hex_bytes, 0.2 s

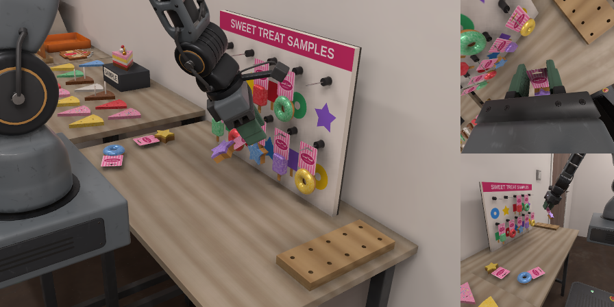R 53 359 855, 51 84 19, 3 20 -98, 33. Camera 571, 1 43 90, 100 -3 0

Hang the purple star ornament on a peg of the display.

8B37D37D27CE9BE790B14
